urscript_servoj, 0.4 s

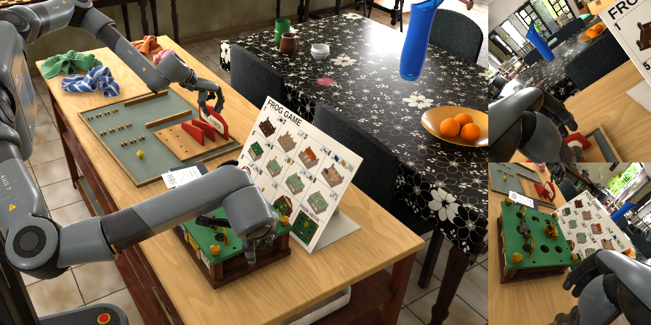R joints 17 61 -1 87 91 -81 -53, 553 -434 242, 0 0 -100, 54 84 0, 33, tips 16 22 123, 26 71 124, 6 71 124, -13 40 67. L joints 62 72 -92 104 27 -49 100, 636 289 175, 10 -1 -100, -94 -32 -9, 21, tips 17 -28 123, 25 -65 125, 6 -65 124, -13 -41 66. Torso joints 766. Base. Camera 326 -1125 983, 23 78 -58, 96 -29 -1
servoj([0.2976, 1.0706, -0.0217, 1.5190, 1.5954, -1.4188, -0.9224]) # right
rq_move(167) # right
set_thumb([0.016, 0.022, 0.123]) # right
set_index([0.026, 0.071, 0.124]) # right
set_middle([0.006, 0.071, 0.124]) # right
set_ring([-0.013, 0.040, 0.067]) # right
servoj([1.0758, 1.2638, -1.6005, 1.8135, 0.4678, -0.8507, 1.7496]) # left
rq_move(198) # left
set_thumb([0.017, -0.028, 0.123]) # left
set_index([0.025, -0.065, 0.125]) # left
set_middle([0.006, -0.065, 0.124]) # left
set_ring([-0.013, -0.041, 0.066]) # left
set_torso([0.766])
set_base([0.000, 0.000, 0.0000])

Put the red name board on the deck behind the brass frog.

servoj([0.2957, 1.0639, -0.0280, 1.5112, 1.5901, -1.4109, -0.9316]) # right
set_index([0.026, 0.072, 0.124]) # right
set_ring([-0.013, 0.040, 0.066]) # right
servoj([1.0406, 1.3103, -1.5908, 1.6234, 0.5872, -0.6543, 1.5438]) # left
rq_move(197) # left
set_thumb([0.017, -0.027, 0.123]) # left
set_torso([0.773])
set_base([0.000, 0.000, -0.0001])
